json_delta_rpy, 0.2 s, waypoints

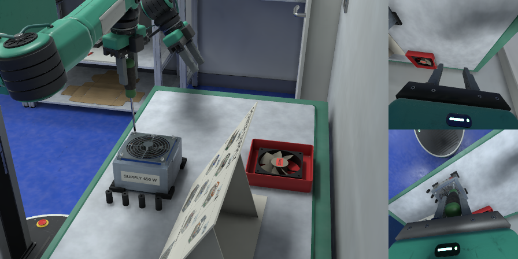R 447 -81 270, 1 0 -100, 34 94 0, 29. L 563 184 202, 57 -5 -82, 8 100 0, 50. Base. Camera 859 -1146 795, -19 84 -52, 98 22 0

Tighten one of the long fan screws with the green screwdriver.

{"right": {"position": {"x": 0.4, "y": -1.6, "z": -0.5}, "rotation": {"roll": 0.0, "pitch": 0.1, "yaw": 27.1}, "grip": 0.00}, "left": {"position": {"x": 0.0, "y": 0.0, "z": -0.2}}, "base": {"forward": 0.0, "left": 0.1, "turn_left": 0.0}}
